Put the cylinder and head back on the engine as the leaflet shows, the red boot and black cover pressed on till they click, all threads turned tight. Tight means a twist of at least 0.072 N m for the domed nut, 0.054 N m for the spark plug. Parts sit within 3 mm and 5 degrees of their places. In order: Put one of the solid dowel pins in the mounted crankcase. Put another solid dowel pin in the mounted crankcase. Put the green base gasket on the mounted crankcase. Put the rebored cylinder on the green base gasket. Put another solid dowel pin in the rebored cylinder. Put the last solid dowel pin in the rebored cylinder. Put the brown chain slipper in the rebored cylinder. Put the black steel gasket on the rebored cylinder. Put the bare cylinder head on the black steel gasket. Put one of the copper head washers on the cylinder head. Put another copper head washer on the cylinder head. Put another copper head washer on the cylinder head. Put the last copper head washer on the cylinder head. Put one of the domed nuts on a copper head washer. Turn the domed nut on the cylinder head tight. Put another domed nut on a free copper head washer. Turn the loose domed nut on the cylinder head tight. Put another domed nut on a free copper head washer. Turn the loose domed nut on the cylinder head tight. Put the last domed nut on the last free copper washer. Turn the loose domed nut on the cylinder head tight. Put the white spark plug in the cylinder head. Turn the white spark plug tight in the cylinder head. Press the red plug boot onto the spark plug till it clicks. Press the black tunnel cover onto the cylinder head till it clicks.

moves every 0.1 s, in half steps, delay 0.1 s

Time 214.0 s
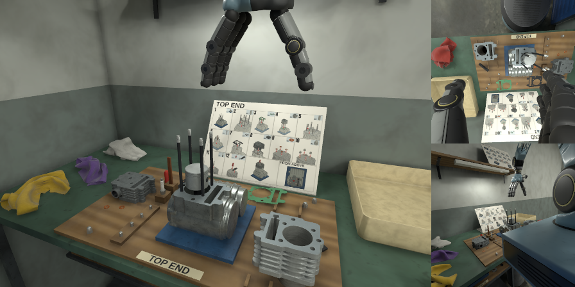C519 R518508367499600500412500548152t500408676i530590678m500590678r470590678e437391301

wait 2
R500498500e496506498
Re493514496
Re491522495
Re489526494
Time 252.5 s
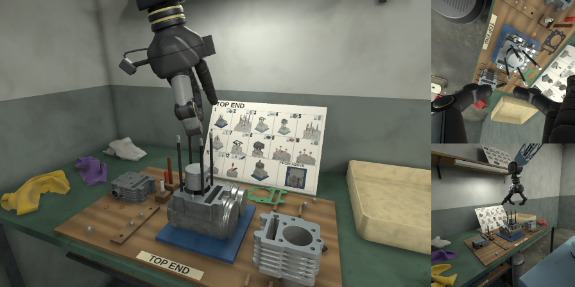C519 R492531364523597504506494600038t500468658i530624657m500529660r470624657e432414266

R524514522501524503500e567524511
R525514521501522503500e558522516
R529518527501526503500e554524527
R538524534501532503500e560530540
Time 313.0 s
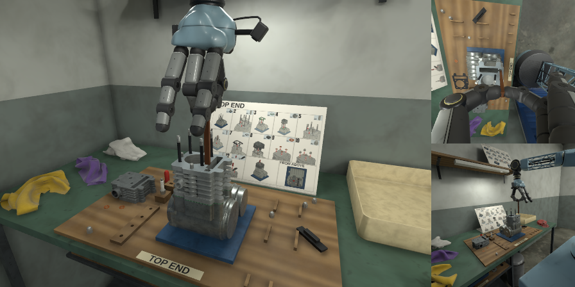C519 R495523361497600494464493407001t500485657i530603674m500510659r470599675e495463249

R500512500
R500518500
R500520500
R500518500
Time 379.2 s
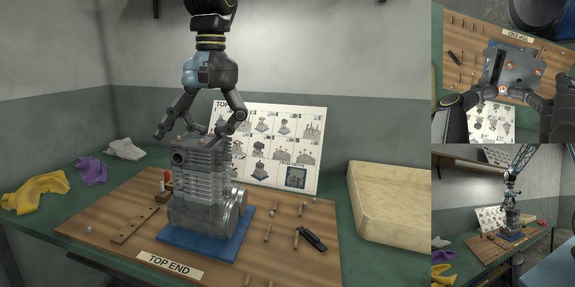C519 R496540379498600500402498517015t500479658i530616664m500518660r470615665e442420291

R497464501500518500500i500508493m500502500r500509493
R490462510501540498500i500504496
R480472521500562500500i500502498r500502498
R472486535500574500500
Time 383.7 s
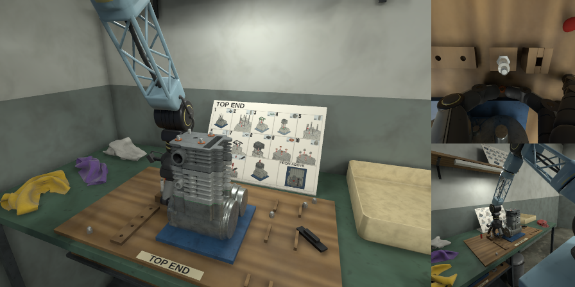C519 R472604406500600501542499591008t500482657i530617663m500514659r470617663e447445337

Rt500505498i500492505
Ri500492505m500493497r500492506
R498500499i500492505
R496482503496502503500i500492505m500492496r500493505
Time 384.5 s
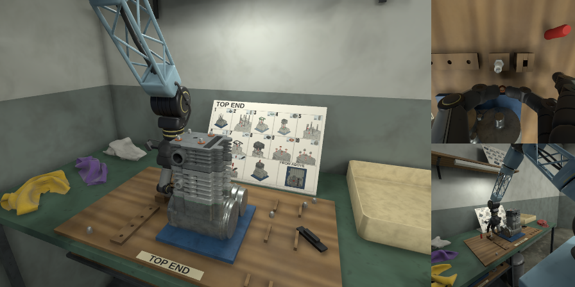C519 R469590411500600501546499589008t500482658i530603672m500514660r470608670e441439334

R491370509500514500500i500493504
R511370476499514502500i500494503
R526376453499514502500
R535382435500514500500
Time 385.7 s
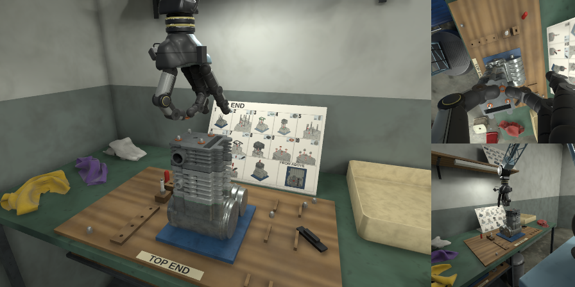C519 R483534385501600502566498575008t500482658i530595676m500514660r470608670e422416298

R503514499
hold
hold
hold
hold
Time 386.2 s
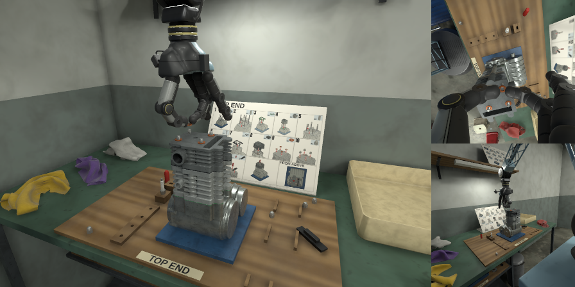C519 R484536385501600502566498576008t500482658i530595676m500514660r470608670e423416299

R500506500
R500510500
R503512499
R504510497
R504508497
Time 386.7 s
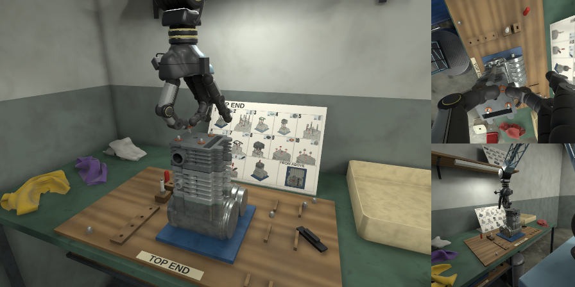C519 R484537385501600502566498576008t500482658i530595676m500514660r470608670e424416299

R501508498
R500510500
R500514500
hold
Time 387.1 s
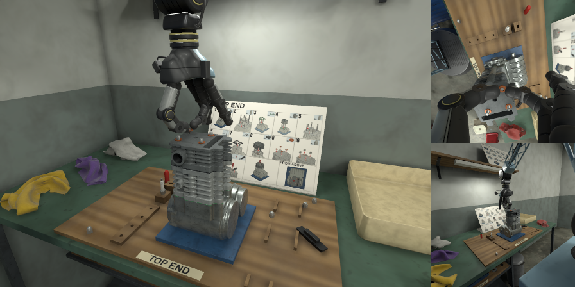C519 R484539384501600502566498576008t500482658i530595676m500513660r470608670e424417300

hold
hold
Rt500503499m500496498
Rt500500499m500499500
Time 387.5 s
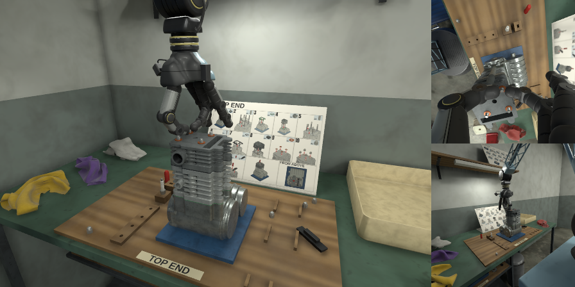C519 R484540384501600502566498576008t500482658i530595676m500513660r470608670e424417300

Rt500499500m500501500
hold
Rt500498500m500502500
Rt500497500i500513493m500505500r500507495
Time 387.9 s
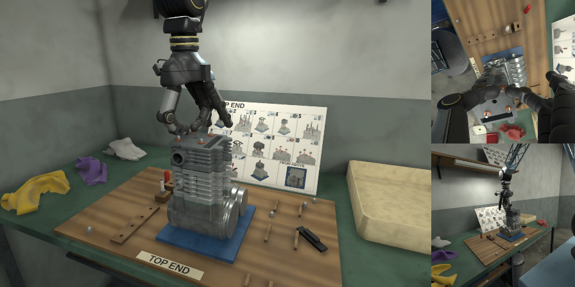C519 R484540384501600502566498576010t500481658i530595676m500514660r470608670e424417300

Rt500498500i500517491r500512491
Ri500517490
Ri500515490r500510492
Ri500513490
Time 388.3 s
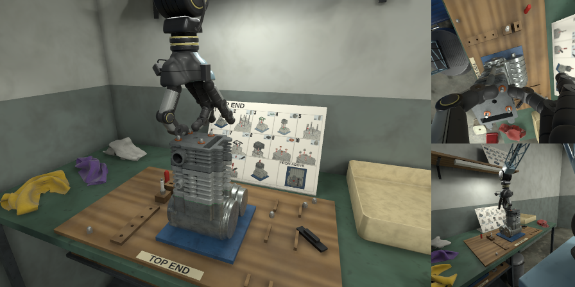C519 R484540384501600502566498576016t500479658i530614665m500519660r470620662e424417300

R500488500500498500500i500510492r500505496
R498466499500496500500i500506495
R511450501500490500500
R532446504501480498500
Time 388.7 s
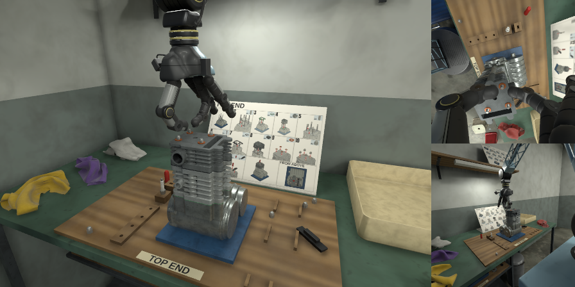C519 R485534384501600502563498578016t500479658i530624657m500519660r470624658e423416298

R567466507501472498500r500501499
R601498507503470499500
R622524510503468499500e585536528
R631534510503468499500
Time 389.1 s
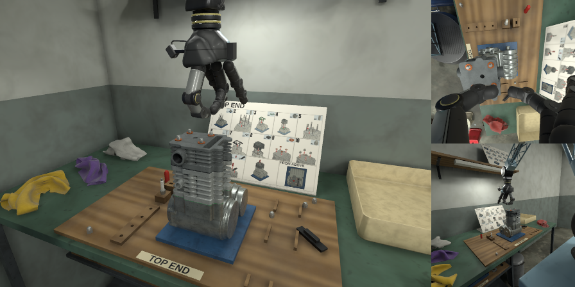C519 R503532386501600503545496589016t500479658i530625657m500519660r470625657e433420302

R628538508501468498500
R622548510504470497500
R611570510504472497500
R594590508504476497500
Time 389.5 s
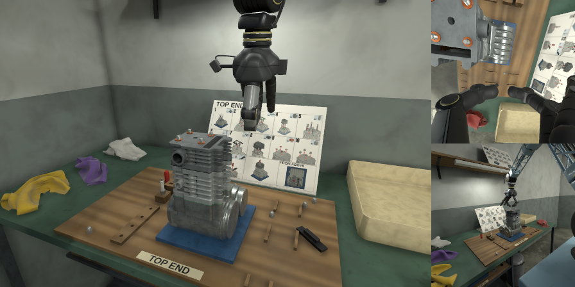C519 R527542388500600505525495597016t500479658i530625657m500519660r470625657e452431308

R568610505502484496500
R541624504502490496500
R520630502
R506632501501498498500
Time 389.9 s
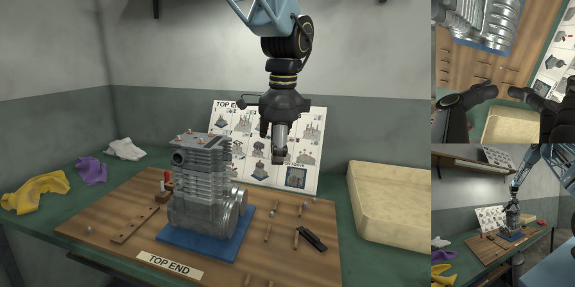C519 R538566389500600506516494599016t500479658i530625657m500519660r470625657e465442313

R500628500
R497620501
R498600499
R497574501
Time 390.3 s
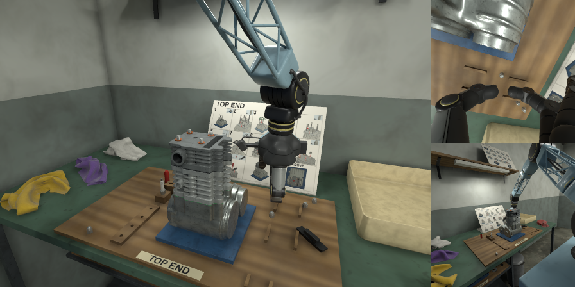C519 R538590389500600506516494599016t500479658i530625657m500519660r470625657e473452319

R497544501
R497518501
hold
hold
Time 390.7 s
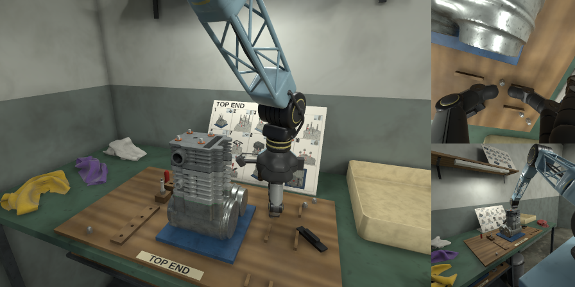C519 R538596389501600506516494599016t500479658i530625657m500519660r470625657e474455320

R500510500500502500500
R500524500
R498532499500502500500
R498528499
R500516500
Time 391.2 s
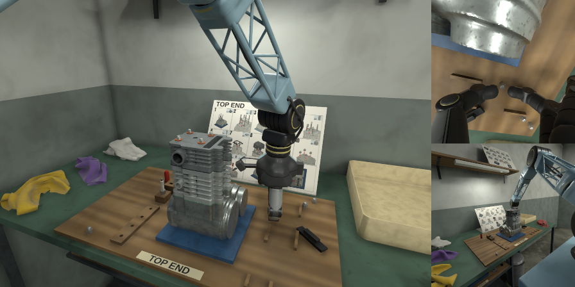C519 R537601389501600506517494598016t500479658i530625657m500519660r470625657e476457322

hold
R500500500
Rt500502500m500498500
Rt500505500m500495500
Rm500495500
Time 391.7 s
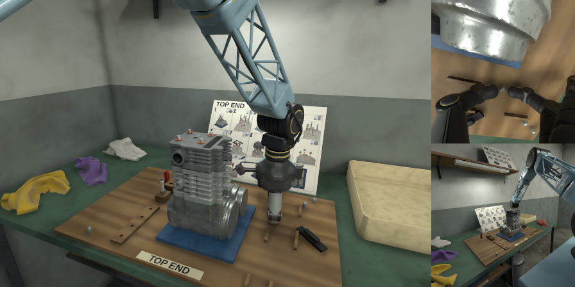C519 R537602389501600506517494598015t500480658i530625657m500518660r470625657e476458322

Rt500504500m500495500
Rt500503500m500495500
Rt500503500m500495500
Rt500499500m500498499
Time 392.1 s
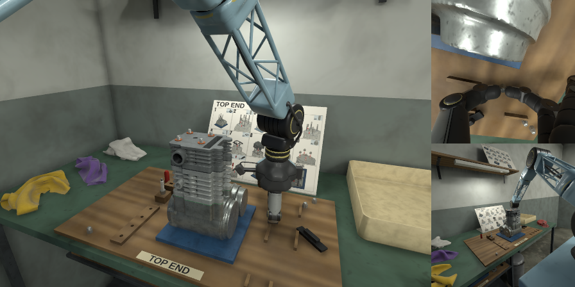C519 R537602389501600506517494598006t500484658i530625657m500513661r470625657e476457322

Rt500501498i500496503m500496497r500496503
Rt500503497i500493506m500493495r500493506
Rt500504497i500493506r500493506
Rt500506497i500492506m500493496r500492506
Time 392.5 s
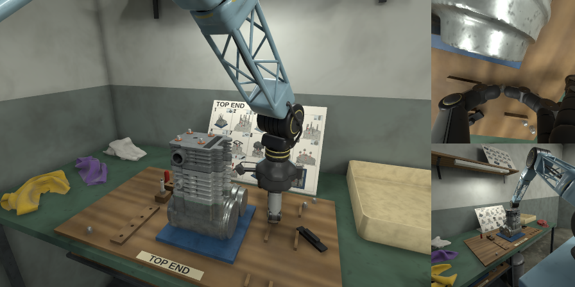C519 R537602389501600506517494598006t500483658i530620661m500512660r470620661e476458322

Ri500492506r500492506
Ri500492506r500492506
Ri500492505r500492505
Ri500492505m500492496r500492505
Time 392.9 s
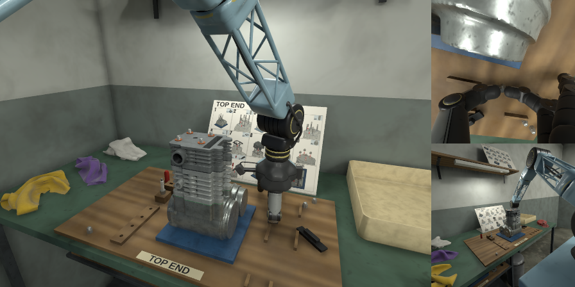C519 R537602389501600506517494598005t500483658i530611668m500512660r470611668e476457322

R500496500i500492505r500492505
R500476500500496500500i500492505r500492505
R500452500500488500500
R500422500500474500500
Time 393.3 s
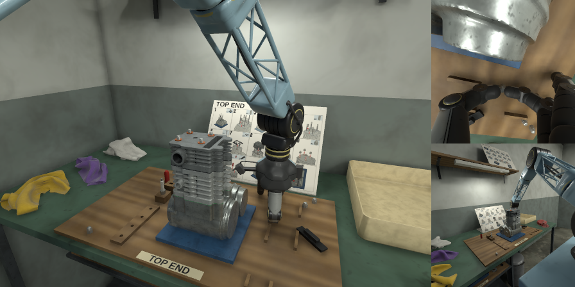C519 R537599389501600506515494599005t500483658i530601674m500512660r470601674e475455321

R500402500500460500500
R500382500500448500500
R501368498500442500500
R501362498500438500500
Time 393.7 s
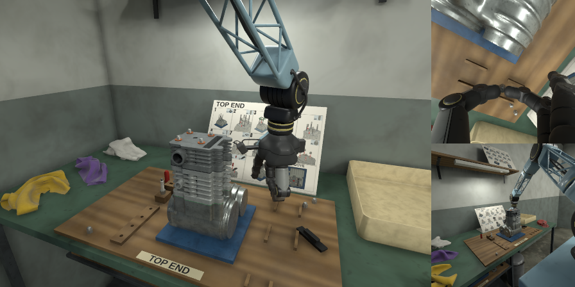C519 R537578389499600506485494599005t500483658i530599675m500512660r470599675e471446312

R498362499500436500500
R484364496499432502500
R466368491497430501500
R439382483497426501500e462454449
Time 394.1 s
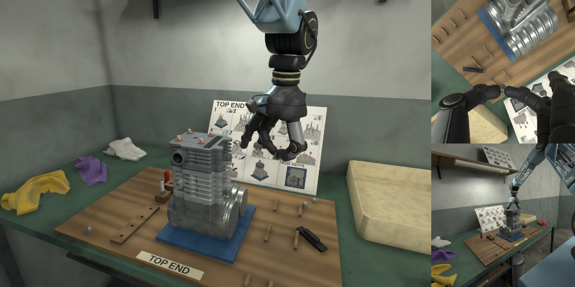C519 R535551389497600505442494582005t500483658i530599675m500512660r470599675e466438302

R415400476499424502500
R395424468499426502500
R380444464499430502500
R372460464499434502500
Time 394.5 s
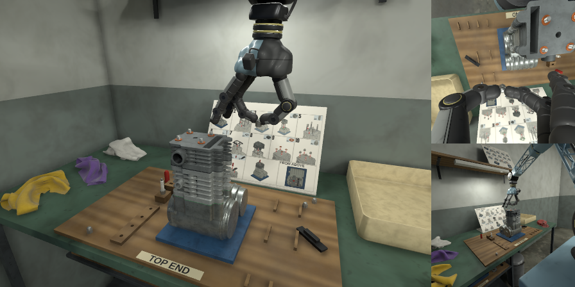C519 R518532383495600503409494542005t500483658i530599675m500512660r470599675e453427291

R370466463499438502500
R371468461499438502500
R374474463499440502500
R397500471499452502500
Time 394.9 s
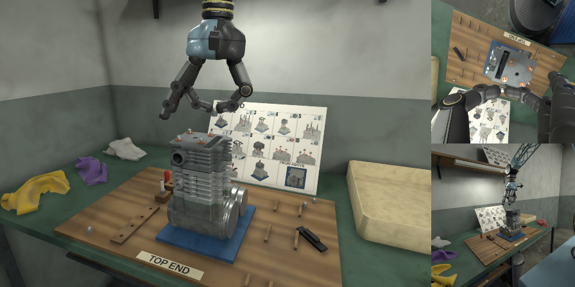C519 R492525375495600501400495498005t500483658i530599675m500512660r470599675e434416282

R428530481499466502500
R464550492498482504500
R489550496
R498532499
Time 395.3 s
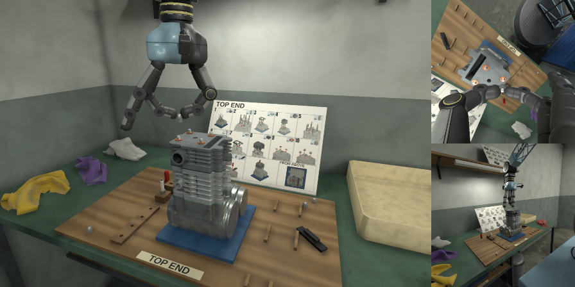C519 R479531372494600499403494478005t500483658i530599675m500512660r470599675e431415281

hold
R498500499
hold
hold
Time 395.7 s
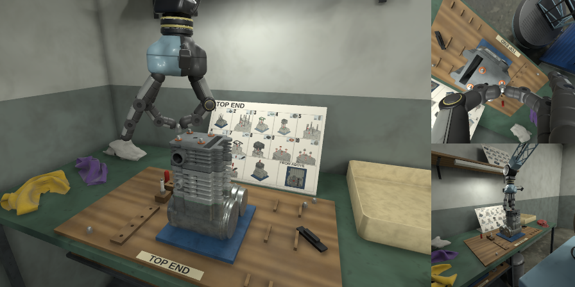C519 R479534372494600499403493478005t500483658i530599675m500512660r470599675e431415282

hold
R500506500i500500499m500491496
R502510501t500506496m500491495
R501512503t500507496i500499500m500490495
R500510504i500496501
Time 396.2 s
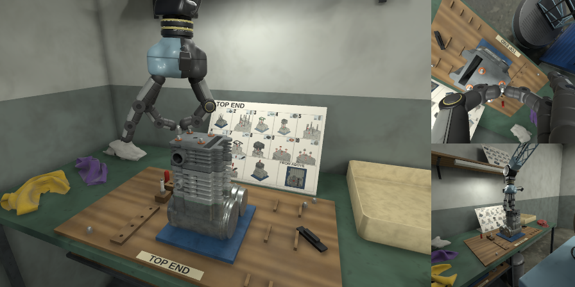C519 R479535372494600499403493478005t500483658i530598675m500512660r470599675e433416282

R498508504
R499506502i500497501
R498504499
R500506500
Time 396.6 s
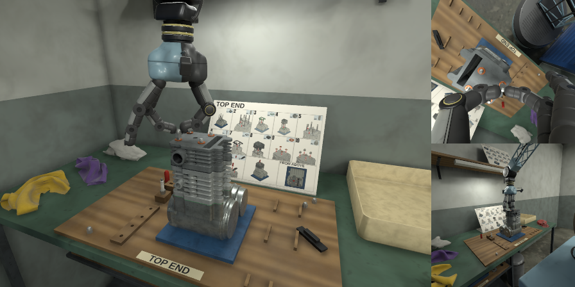C519 R479536372494600499403494478005t500484657i530594676m500513661r470599675e433416282

hold
hold
R500504500500536500500t500505498m500489494
R500504500500574500500
R500506500500594500500
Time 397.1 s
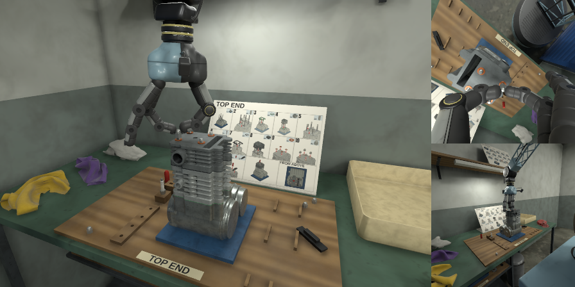C519 R479536372494600500400494493005t500484657i530594676m500513661r470599675e431415283

R500506500502596501500
R501504498501594503500
R500504500501594503500
R500506500501594503500
